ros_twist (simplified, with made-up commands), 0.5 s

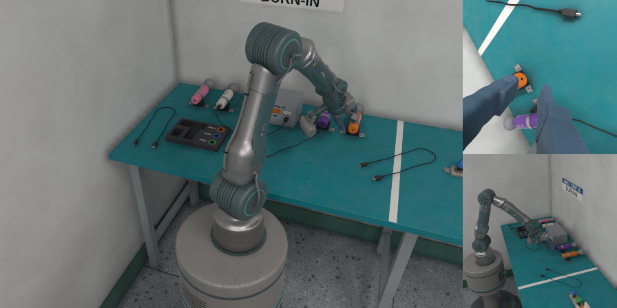R 589 14 898, 54 3 -84, -78 40 -48, 32. Base. Camera -568 -590 1724, 55 57 -61, 71 -70 -1

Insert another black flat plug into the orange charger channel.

twist: {linear: {x: -0.019, y: -0.134, z: -0.003}, angular: {x: -0.71, y: 0.02, z: 0.85}}
gripper: {position: 0.032}
cmd_vel: {linear: {x: 0.000, y: 0.000}, angular: {z: 0.000}}
